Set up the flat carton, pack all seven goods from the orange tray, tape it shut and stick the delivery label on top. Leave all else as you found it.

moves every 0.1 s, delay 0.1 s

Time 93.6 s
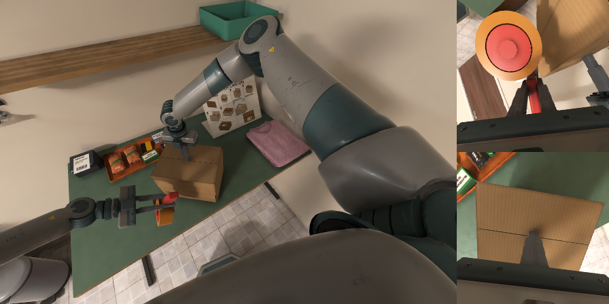C552 R451658360500600500599500487000e520540358 L449653310586538533476472593022e344589228 E478552

L574470499496484483500
L574471500495484485500
L575473501495484487500
L575475502496484488500
L574476504496483490500
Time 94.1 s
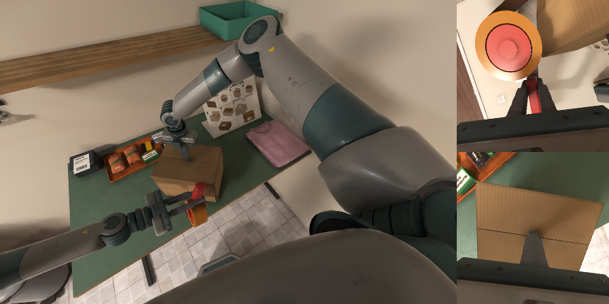C552 R451658360500600500599500487000e520540358 L478642311583522551451485586022e351602234 E478552

L574477505497483492500
L573478507497482494500
L573480511498482496500e579555548
L572481515499480499500e592554546
L570482521500479502500e605551543
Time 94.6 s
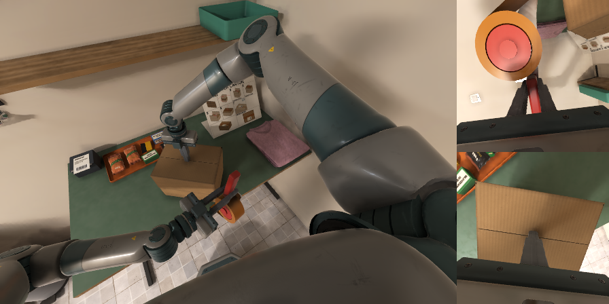C552 R451658360500600500599500487000e520540358 L506634315570516569431492572022e372622251 E478552

L565484526502478505500e610544536
L556486532505477507500e608534529
R502502499 L545489537507477509500e598522524
L532491542509478511500
L520495546511480513500
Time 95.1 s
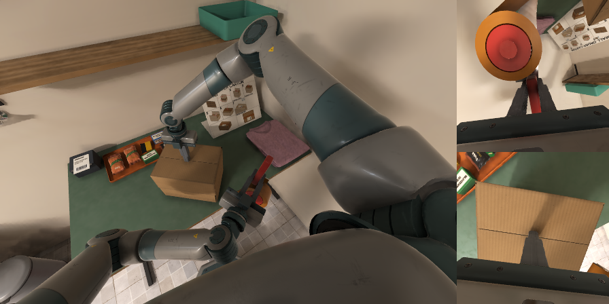C552 R450658360500600500599500487000e519540358 L528629328544517588414482547022e413638265 E478552

L508499550513482514500e547497518
L497502554515483514500e532493519
L486505558516485515500e518489520
L483505552514487513500e510489517
L487503534510492509500
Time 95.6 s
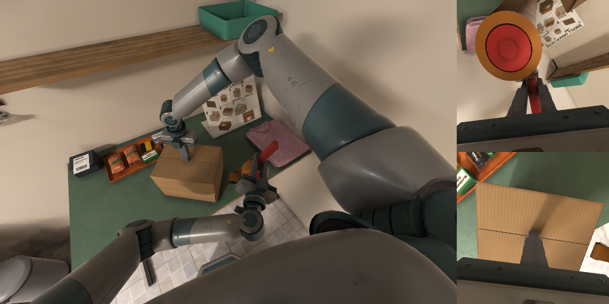C552 R450658360500600500599500487000e519540358 L528631349519506598411459520022e432638272 E478552

L493500516
hold
hold
hold
L490500502
L481502503
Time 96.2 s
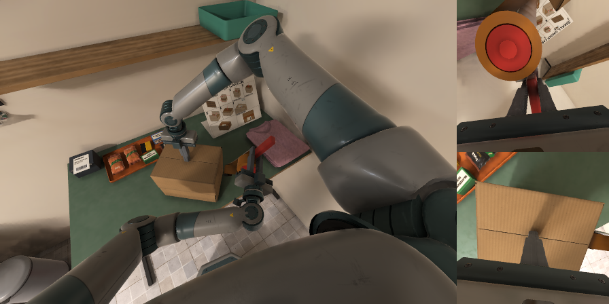C552 R450658360500600500599500487000e519540358 L526632355514500599413453513022e433636275 E478552

L478502504
L482500502
L487498501
L490497500
L491490500e493495505
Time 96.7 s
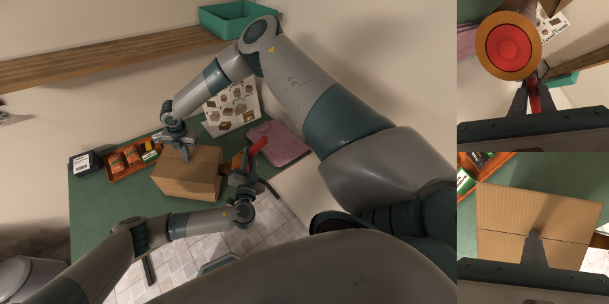C552 R450658360500600500599500487000e519540358 L520632357514500599412453513022e427636274 E478552

L493482500e495492509
L495474500501499503500e497490512
L497470500e499490513
L499471499e501491512
L500474499e501491511
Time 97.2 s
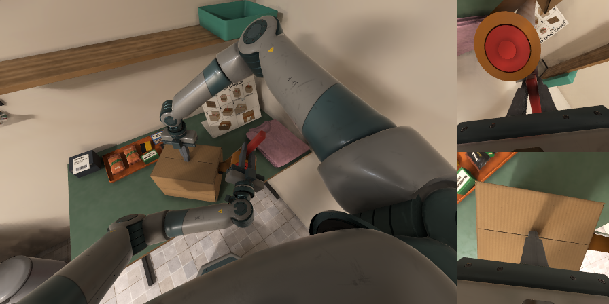C552 R450658360500600500599500487000e519540358 L518626357514500599411456513022e426635276 E478552

L499475499e500492510
L496476500501500501500e498492509
L489482501500500500500e491494506
L483489501500500498500e485495502
L482496501500500497500
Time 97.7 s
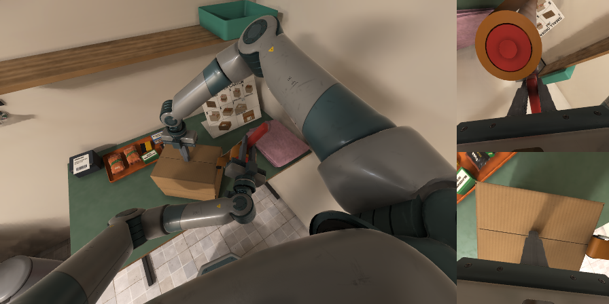C552 R450658360500600500599500487000e519540358 L517617357514500599412454512022e425632279 E478552

L482501501500500497500
L477502502500500497500
R501501499 L473502503
R501498503 L477502502500499496500
R503494508499500500500e509510504
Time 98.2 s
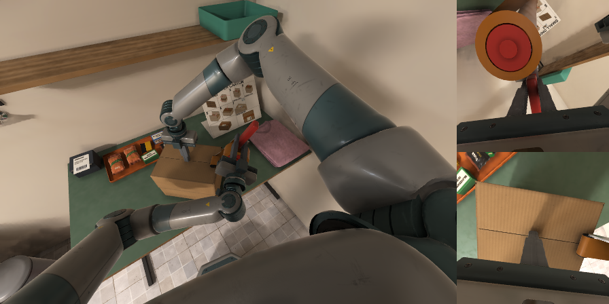C552 R450658360500600500599500487000e519540358 L509616358514500599411456513022e417631277 E478552

R509493518493500500500e523521508
R516492528487500502500 L499502499499500497500
R522494535482500503500
R523495536480500503500 L497501500499500496500
R517502526485500502500 L478496502498500490500e480497495
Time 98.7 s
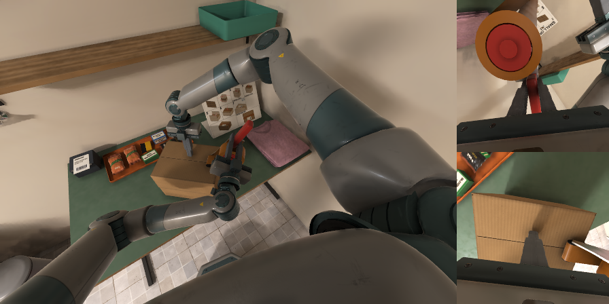C552 R454656368499599489599500487000e528547361 L505616359514499599411456512022e414631276 E478552

R509508513 L456490505497500484500e461494488
R502509503 L438487507497500479500e446491481
L429487507497500477500e440490475
L427489508497500477500e440489471
L427491509496500477500e441488468
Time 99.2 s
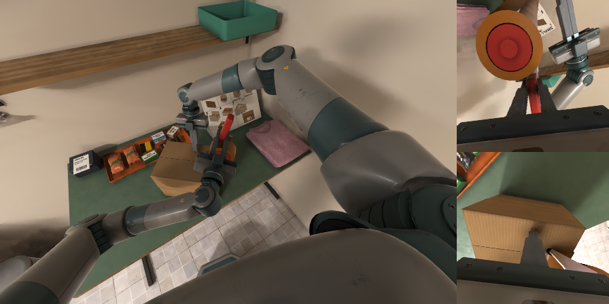C552 R458657374497597476599500487000e531555361 L493613361514500599406470513022e400628272 E478552

L427493510496500477500e444487465
L427495510496499477500e447486463
L427498510496499477500e451486461
L427500509496499476500e455486459
L426503509496499477500e458486458
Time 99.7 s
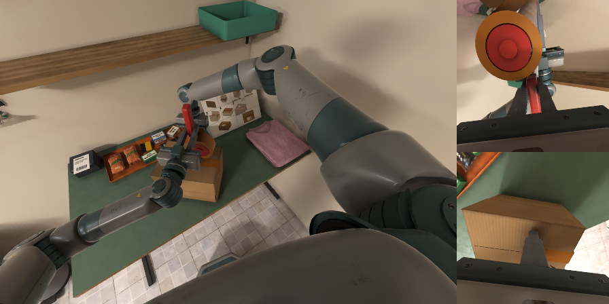C552 R459657375497597476599499487000e531555362 L462608365514499599401503514022e378623260 E478552

L426506509496499477500e462486458
L427508510496500478500
L427510510496500479500
L427513510496500479500
L427514509496499480500e481493464
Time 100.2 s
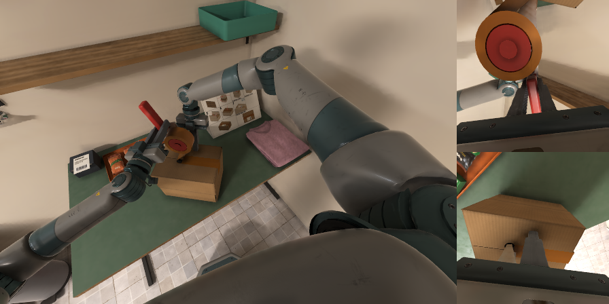C552 R459657375498597476599499487000e531555362 L437608369514499599406532514022e364617243 E478552

L428516509496499480500e486495468
L429518509496499480500e490497472
L430520509496499480500
L430521509496499480500
L433521508496499480500
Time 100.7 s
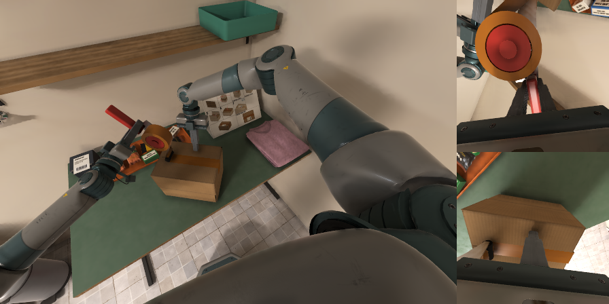C552 R459657375498597476599499487000e531555362 L406613373515499599423563512022e359616230 E478552

L438520507497499480500
L445522506497499482500
L454524506498499484500
L465529505498499486500
L477530503498499486500
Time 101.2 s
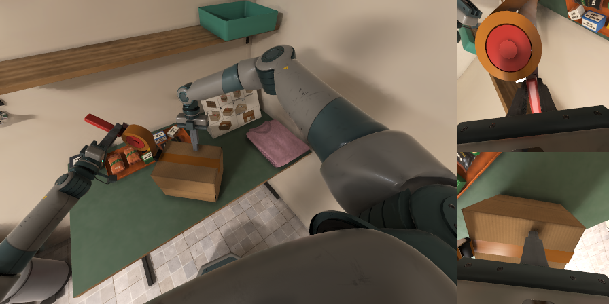C552 R459657375498597476599499487000e532555362 L382622376514500599443581508022e360619225 E478552

L492526500
L504520498
L509518498500500497500
L509521499
L508524499
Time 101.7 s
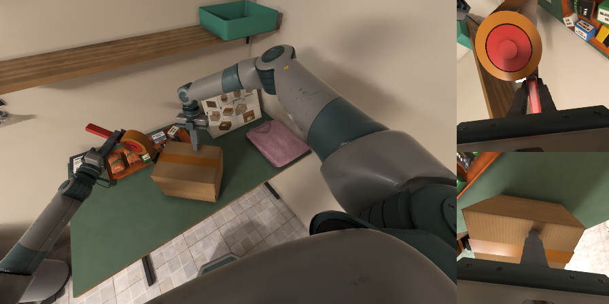C552 R459657375498597476599499487000e532555362 L378633376513500599451587507022e366625224 E478552

L509523499500500498500
L515509498501500504500
L522492497501500511500
L529479496502501516500
L533473495503501519500
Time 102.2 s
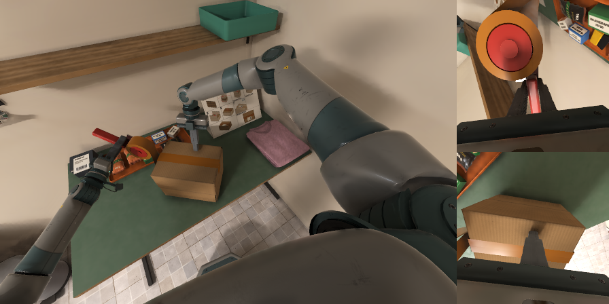C552 R459657375498597476599499487000e532555362 L380640376513500599447584507022e372631224 E478552

L535473495503501520500
L537475494503501521500e486487505
L538477494503501521500e486485507
L534480495503501520500e486485508
L511486498e489487506
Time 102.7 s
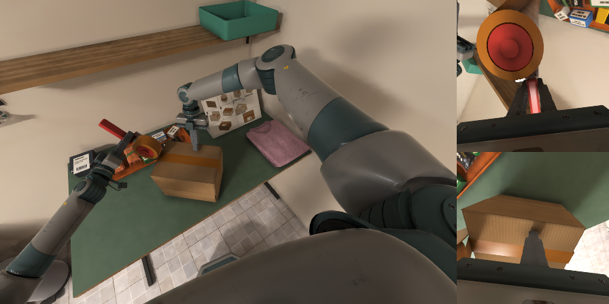C552 R459657375498597476599499487000e532555362 L392630374513500599422561510022e367626224 E478552

L487492501501501503500e492491503
L478496503e496495501
L482497502500500498500e498497501
Le500499502
hold
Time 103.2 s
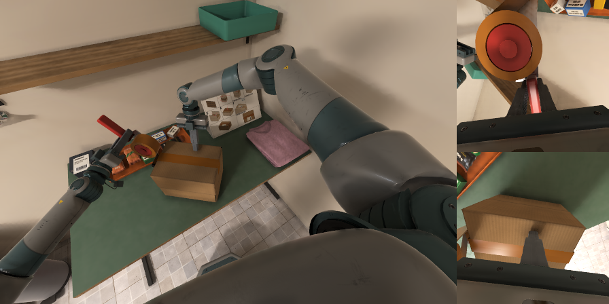C552 R459657375498597476599499487000e532555362 L391627374514500599416554512022e363622224 E478552

hold
L501498500500500499500
R502496496499502503500 L498497500500503502500
R504484493498504507500 L493494500499508507500
R509474488496507511500e541487506 L488493498499513512500
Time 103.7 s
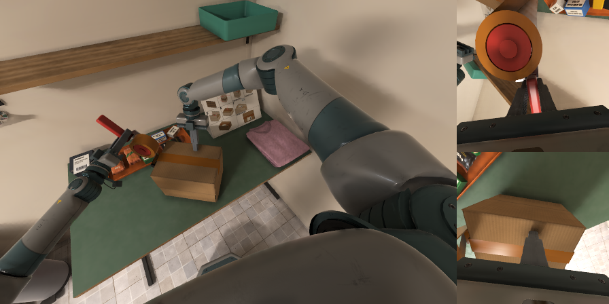C552 R459657374496597475599500486000e533555362 L390627374515500599416553513022e363622224 E478552

R514467483496508513500 L488493495499516516500
R521469477495508514500 L489495492498517517500
R525473473495508514500 L491498490498518518500
R529479471495508514500 L491501489498518518500
R532485470495508513500e566500494 L492505487498518518500
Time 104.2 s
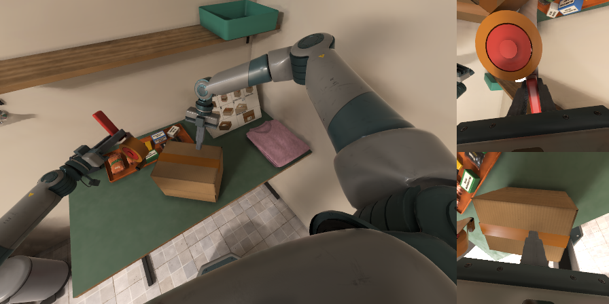C552 R465646367477593472596516475000e553549364 L385625372536508593411534531022e354610225 E478552

R534490468495507512500e565503491 L493507485499517517500
R535493467495507512500e562507489 L495510482499517517500
R536495466495506511500e562509485 L497512480499517517500
R536497466495506511500e561512482 L498514479498517518500
R536497467496506511500e560512479 L499517477498518518500
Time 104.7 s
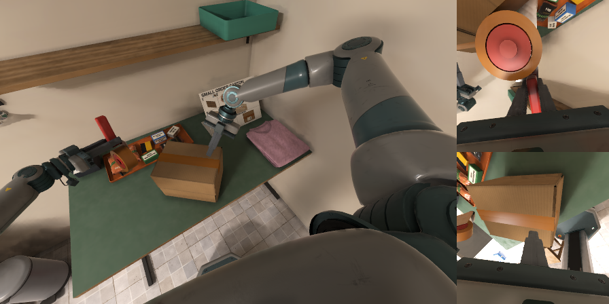C553 R478642355459586470589530465000e580549360 L382630366554521582416513552022e349602226 E478552

R536498468496506511500e559514476 L500519476498518518500
R536498468496506511500e556512474 L501520474498518518500
R536499467496506511500 L502522473498517518500
R536498468496506511500 L502524472498517518500
R536498468496506511500 L503525471499518518500
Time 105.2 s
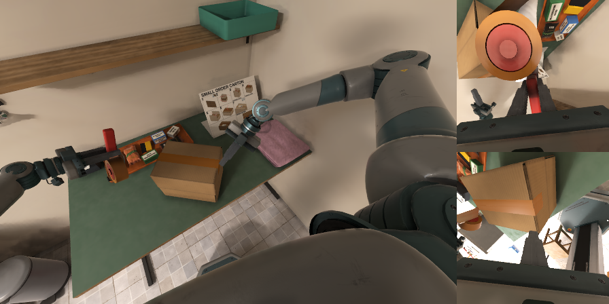C553 R492642343444577470580541455000e604553350 L382638357565538566430495571022e347597228 E478552

R537498468496506510500 L503526470499518518500
R536498468496506511500 L504528470498518518500
R536497468496506511500 L504529470498518518500
R536497469496506511500e547507453 L505531470498518518500
R537496469497506511500e543504451 L505531470498518518500
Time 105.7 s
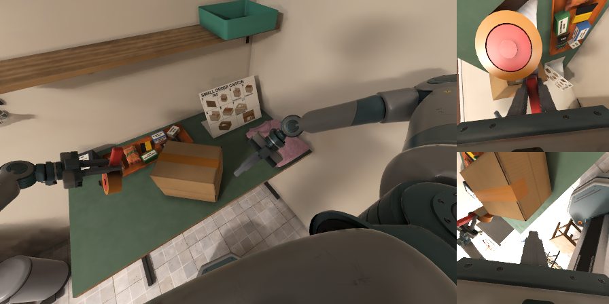C552 R505641332432568472570548448000e626559334 L383648347567554551450483585022e345594229 E478552

R537496469497506511500 L505532469498518519500
R537495469496506512500 L504532470498518519500
R536494469496507512500 L504533470498517519500
R536493469496507513500 L504533471498517518500
R536491469496507513500 L504533472499518518500
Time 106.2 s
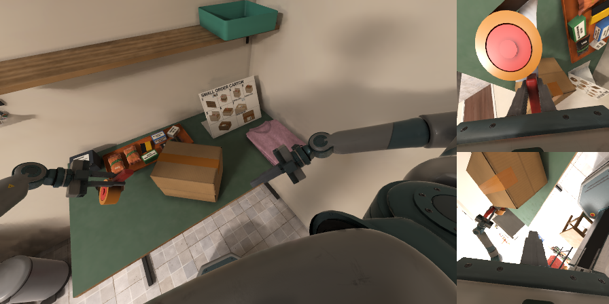C552 R521640319419553476555556438000e643560314 L385663334561573532480475595022e344592230 E478552

R532492474497506511500 L503530476499516516500
R525492481498505509500 L503523481499512513500
R518494487498503507500 L501516487499508510500
R514495490499502505500e507497483 L501511490499506508500e501501503
R512496490499502504500e507501482 L500509491499506507500e501499505
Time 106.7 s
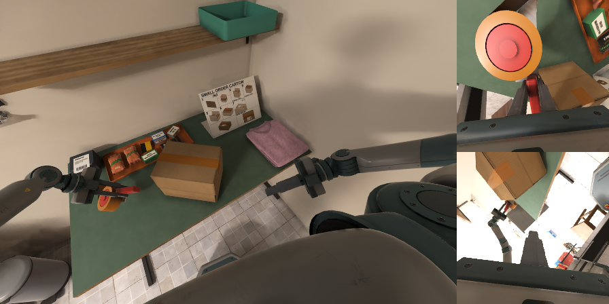C552 R532637311411541480543560432000e651555299 L386674326551584520503475597022e344592232 E478552

R511495490499502504500e508504478 L501509491499506507500e501499505
R510495489499502505500e508506478 L501509491500506507500e501499505
R508496491499502504500 L501515488500509510500
L501523484499512514500
L501529482499515517500
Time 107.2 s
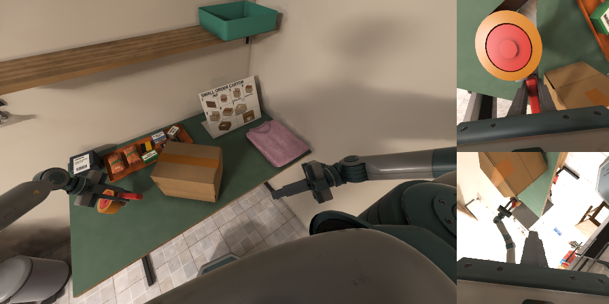C552 R536636308408536482537561430000e654556290 L387679323544588515514477596022e345592233 E478552

L501532482498517519500
L501532483498518519500
L500531484498518519500
L499530486499518519500
L499529488499518519500
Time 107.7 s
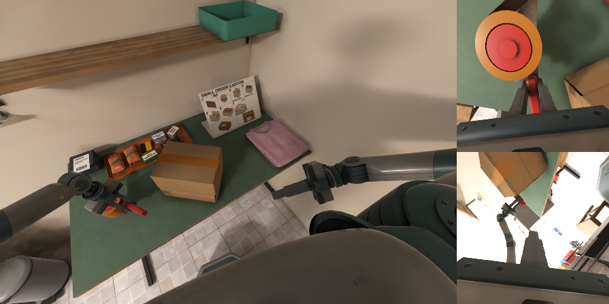C552 R536636307408535482537561430000e654556289 L387693316524597504541486590022e347595237 E478552

L497528491499517519500
L497527494499517518500
L497524496499512514500
L498521498
L498518498500503504500
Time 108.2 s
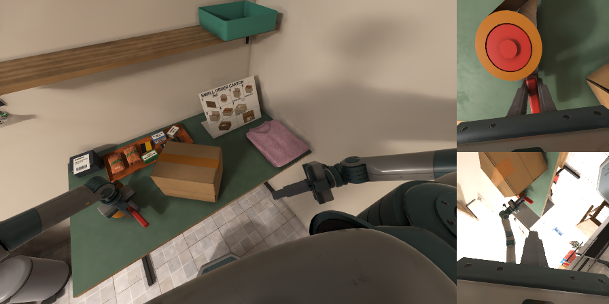C552 R536636308408535482537561430000e654556289 L386704313502600500562499579022e352599244 E478552

L499517498
L499511499
L500507499501500501538
hold
hold
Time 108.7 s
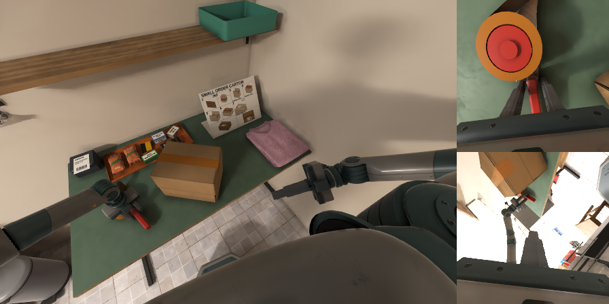C552 R536636308408535482537561430000e654556289 L386710314500600500563500578054e354603245 E478552

hold
L500498499
L499484499e494490501
L499467499e489482499
L499453499e485476497
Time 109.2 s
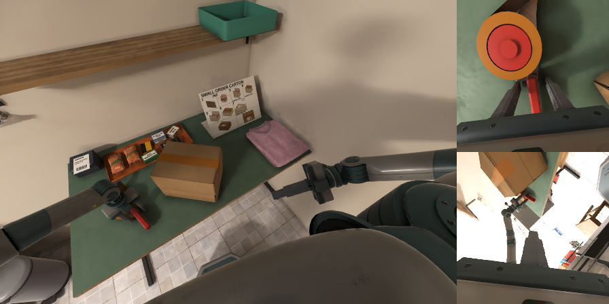C552 R536636308408535482537561430000e654556289 L386708313500600500563500578060e354602245 E478552

L500447499500501499500e485474496
L504442499498507497500e486472499
L507438498496514494460e487469502
L513438500495519491460
L518441500495522489460
